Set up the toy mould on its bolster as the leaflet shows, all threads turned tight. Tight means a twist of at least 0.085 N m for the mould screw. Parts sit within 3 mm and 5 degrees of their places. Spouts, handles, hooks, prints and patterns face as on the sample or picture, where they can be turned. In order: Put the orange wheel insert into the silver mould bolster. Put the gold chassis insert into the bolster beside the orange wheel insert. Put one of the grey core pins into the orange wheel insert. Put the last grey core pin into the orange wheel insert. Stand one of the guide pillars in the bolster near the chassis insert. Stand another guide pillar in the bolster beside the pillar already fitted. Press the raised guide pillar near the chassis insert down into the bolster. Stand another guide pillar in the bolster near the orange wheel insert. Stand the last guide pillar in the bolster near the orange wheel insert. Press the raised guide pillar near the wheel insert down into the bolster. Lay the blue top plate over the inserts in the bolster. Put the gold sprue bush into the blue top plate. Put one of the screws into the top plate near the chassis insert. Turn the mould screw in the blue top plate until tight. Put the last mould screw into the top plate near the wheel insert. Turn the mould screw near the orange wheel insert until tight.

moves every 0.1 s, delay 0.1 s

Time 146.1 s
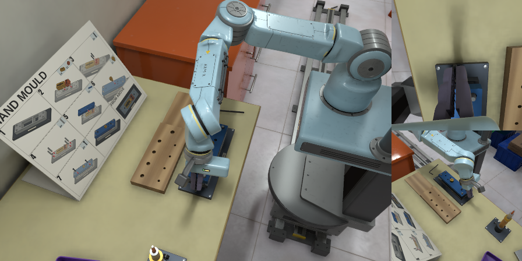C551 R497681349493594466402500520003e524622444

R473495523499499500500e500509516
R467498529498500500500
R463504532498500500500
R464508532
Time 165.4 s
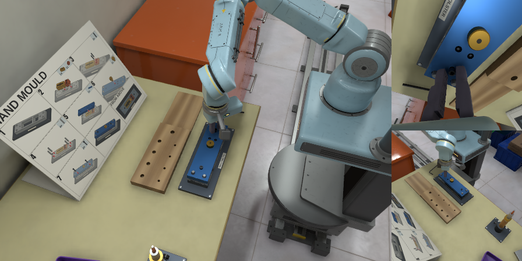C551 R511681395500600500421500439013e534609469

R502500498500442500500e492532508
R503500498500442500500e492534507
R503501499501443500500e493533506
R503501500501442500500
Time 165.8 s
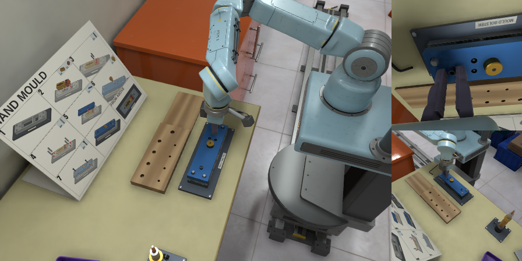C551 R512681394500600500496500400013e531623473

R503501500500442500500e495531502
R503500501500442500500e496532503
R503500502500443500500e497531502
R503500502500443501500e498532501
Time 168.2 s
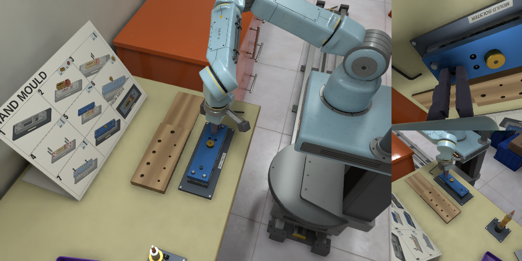C551 R511682395499600500435500424008e533612471

R499499502500554500500e508472491
R499499502500554500500
R500499502500554500500e510471488
R500499502500553500500
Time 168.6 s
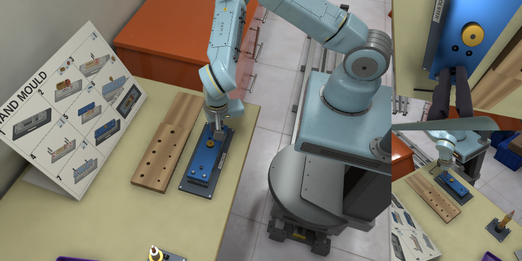C551 R511682395500600501400500494008e537600466

R501499502500554500500e511472485
R501499502500554500500
R502499501500554500500e511474482
R502499501500553500500
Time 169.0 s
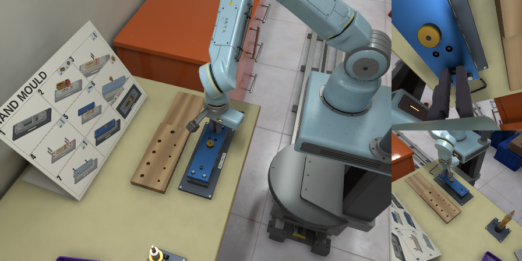C551 R511682396500600501427499568008e541588459

R502499500500554500500
R502499500500553500500e511479479
R502499500500553501500
R502499499500553501500
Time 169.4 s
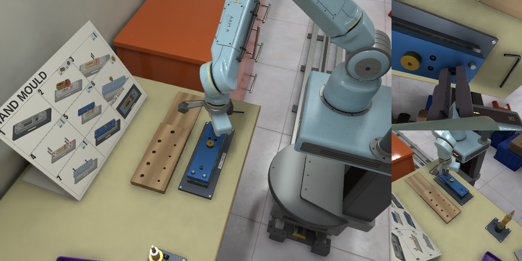C551 R512682397500600500499500600008e546579449

R502500499500554500500
R502500498500553500500e510487478
R501500498500554500500
R501500498500552500500
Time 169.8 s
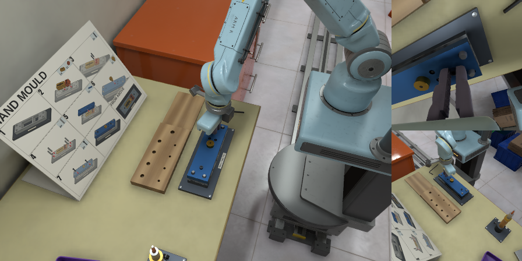C551 R513681396500600500572500570008e551573439

R500500498500535501500
R500500499500514501500
hold
hold
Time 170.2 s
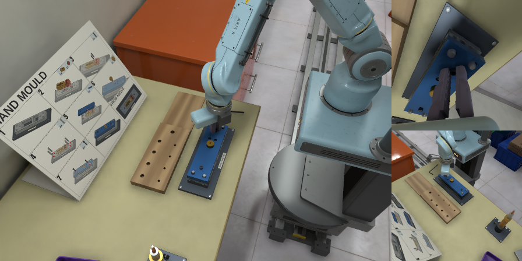C551 R513681396499600500590501544008e553571434

R501499500500499500510
R501499500500496500505e497503509
R501499501500480500500e493507519
R499501503500463500500
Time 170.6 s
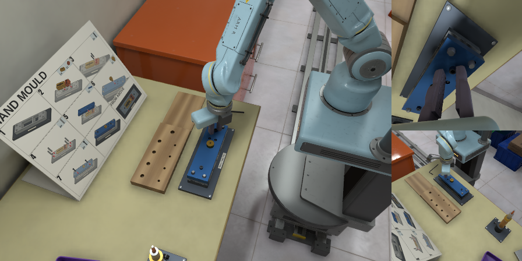C551 R513681396499600500584500555018e551572438

R498501502500452500500
R498500502500446500500
R497500502500444500500e488519528
R497500501500443500500
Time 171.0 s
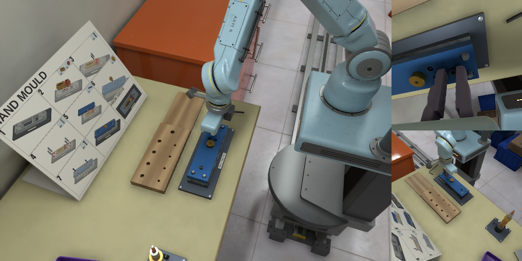C551 R512681397499600500521500598013e547578449

R497500500500442500500
R497500500500441500500e486526525
R497501499500442500500
R497501498500442500500e487529521
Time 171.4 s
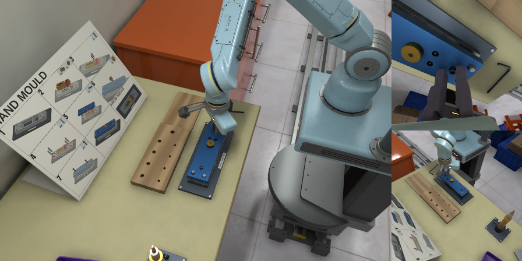C551 R511681397499600500439500579013e541589460

R498500497501445500500
R498500498501452500500
R499500498500455500500
R500501498500451499500
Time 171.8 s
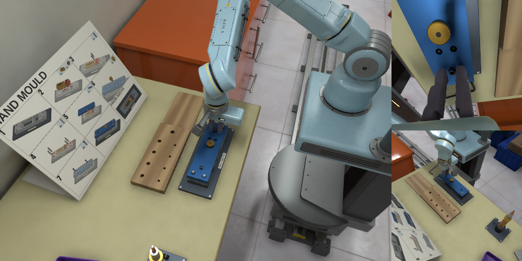C551 R510681396499600500401499516013e537598466

R500501497501446500500e490528511
R501500496501443500500
R502500497500442500500e490533510
R502500498500441500500
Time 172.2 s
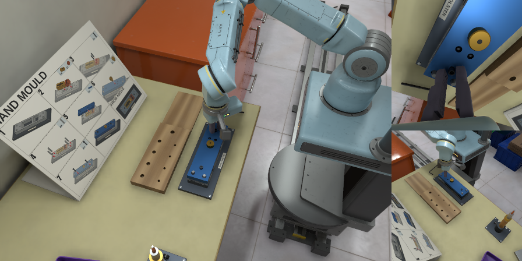C551 R511681394500600500422500437013e533611470

R502501499500442500500e492533507
R503501498501443500500
R503501499501442500500e493532502
R504500499500442500500
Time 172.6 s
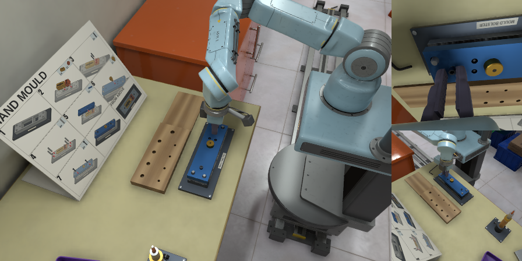C551 R512682394500600500499500400013e530625473

R503500500500442500500e495533502
R503500501500442501500
R503501502500442501500e497533500
R502500503501442500500
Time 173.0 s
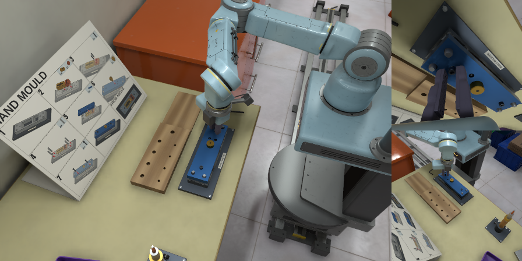C551 R513682394499600500576500435013e529639474

R501500502501444500500e498531497
R501500501500461500500
hold
R500500501500498500500
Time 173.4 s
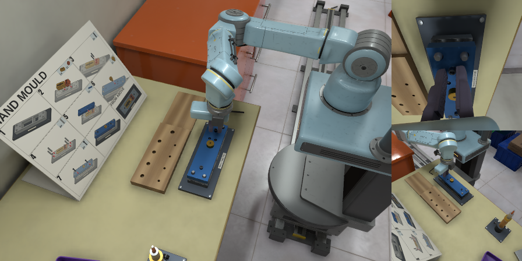C551 R514681395500600500599500486013e528647473

hold
R500500500500500500486
R499500500
R498501501500502500500
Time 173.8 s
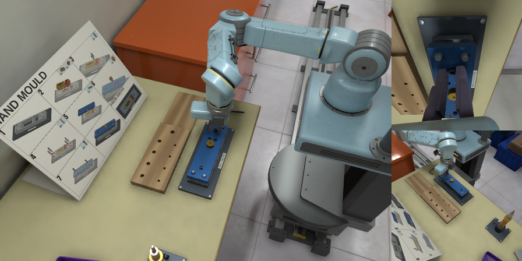C551 R513682395499600500599501486009e528648473

R499502500500519500500
R499502500500540500500e501481502
R499502499500551500500
R499502499500554500500e502472501
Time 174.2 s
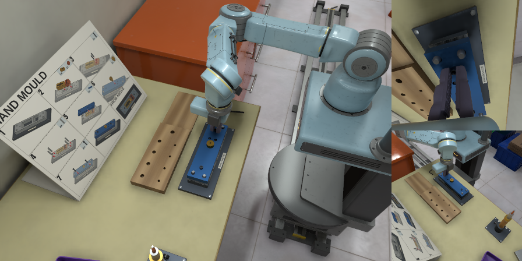C551 R513682395499600500581501442007e529640474

R498502500500555500500
R498502500500555499500e503470498
R498502500500555499500e504472499
R498502501500555500500
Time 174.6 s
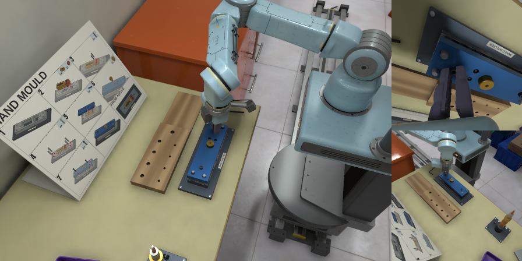C551 R512682394500600500514500401007e530628474

R498502501500554500500e505471495
R498502501500555500500
R498502502500555500500e506471494
R499502502500555499500
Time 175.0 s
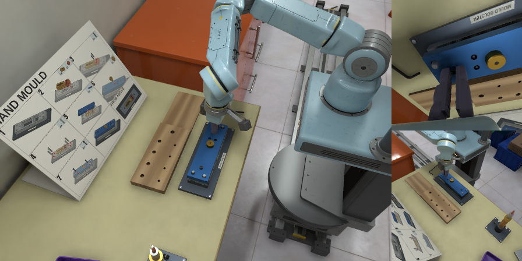C551 R511682395499600500438500421007e533614471

R499502502500555499500e507473492
R499502502500555500500
R500502502500555500500e509472489
R500502502500555500500
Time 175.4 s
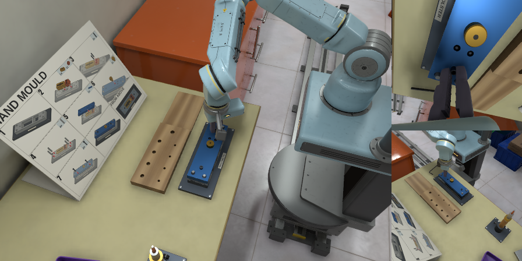C551 R511682396499600500400499490007e536602467

R500502502500555500500e510473486
R501502502500555500500
R501502502500554500500e510475484
R501502502500555500500
